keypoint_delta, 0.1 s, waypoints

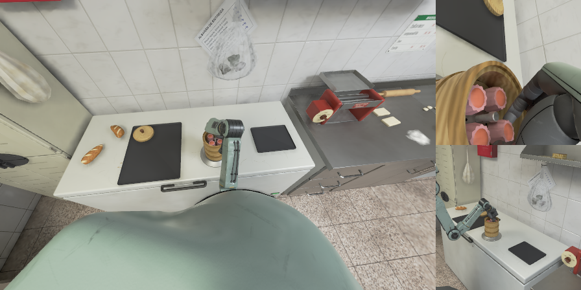R 2 638 505, 25 89 39, -84 0 55, 13, tips 20 33 148, 20 79 150, 8 52 82, -13 49 73. Base. Head 26 56. Camera 807, 0 83 56, 100 0 0

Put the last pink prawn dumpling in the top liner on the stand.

R499507500491501507513500492t500503499i501497499m500500500r500500500 B500500500 E498500
